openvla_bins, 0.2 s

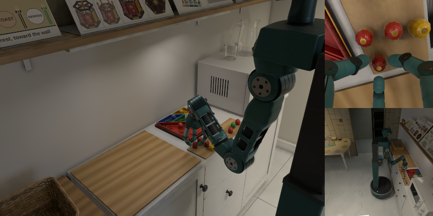R 154 158 1232, 4 89 46, -5 47 -88, 34, tips 0 -25 153, 22 13 153, -23 13 153. Base. Camera 1568, -4 -88 -47

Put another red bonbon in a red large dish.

128 132 130 128 128 128 59 128 128 128 128 128 128 128 128 128 128 128 128
